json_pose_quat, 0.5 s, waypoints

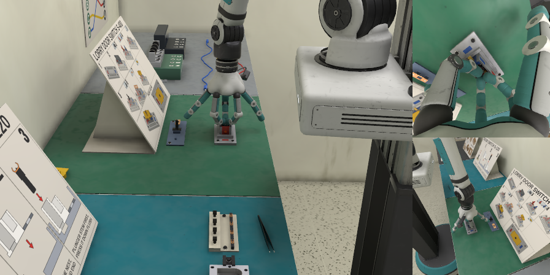R 333 -259 858, -1 8 -100, -11 99 8, 5, tips 0 -10 132, 102 -33 138, 7 9 133, -7 8 133, -107 -35 134. Camera 233 1071 1442, 10 -90 -43, -99 -12 1
{"arm": {"position": [0.333, -0.259, 0.858], "rotation": [0.003, 0.056, -0.998, -0.040], "gripper": 0.005, "thumb": [0.000, -0.010, 0.132], "index": [0.102, -0.033, 0.138], "middle": [0.007, 0.009, 0.133], "ring": [-0.007, 0.008, 0.133], "little": [-0.107, -0.035, 0.134]}}

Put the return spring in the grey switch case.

{"arm": {"position": [0.334, -0.259, 0.858], "rotation": [0.003, 0.051, -0.998, -0.040], "gripper": 0.009, "thumb": [0.000, -0.012, 0.132], "middle": [0.008, 0.011, 0.133], "ring": [-0.008, 0.010, 0.133], "little": [-0.108, -0.035, 0.134]}}
